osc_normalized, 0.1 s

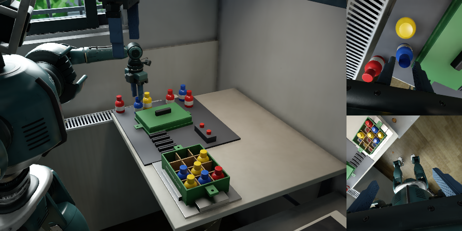R 351 -25 1410, 0 0 -100, 0 -100 0, 110. L 190 634 961, 0 0 -100, 76 -65 0, 36. Base. Camera 529 -637 1597, -12 86 -49, 99 13 -1

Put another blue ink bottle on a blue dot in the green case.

[0.000, 0.000, 0.000, 0.000, 0.000, 0.000, -1.00, 0.000, 0.000, -0.029, 0.000, 0.000, 0.000, 0.35, 0.000, 0.000, 0.000]
